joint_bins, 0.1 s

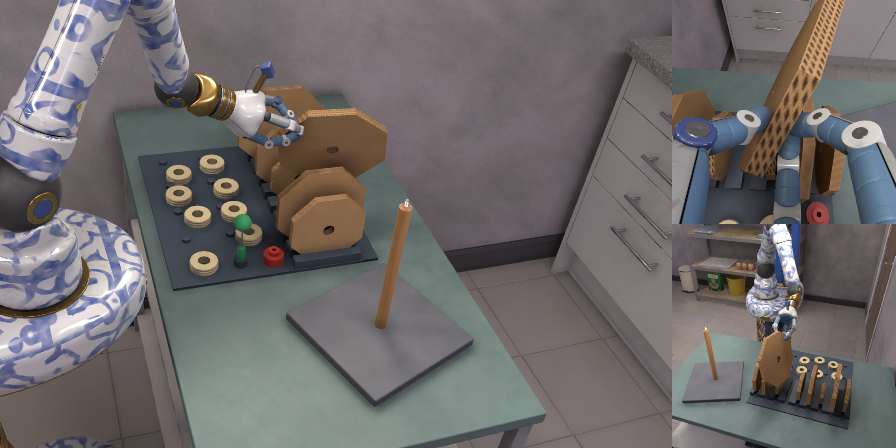R joints -28 28 12 128 -124 50 -90, 559 215 264, 88 -4 -47, -25 -88 -40, 9, tips 0 -19 147, 9 6 143, -3 6 145. Torso joints 580. Base. Camera 43 -947 1091, 37 68 -63, 91 -39 11

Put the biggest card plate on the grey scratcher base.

131 126 128 133 123 137 145 0 128 128 128 128 128 128 128 128 128 128 128 128 128
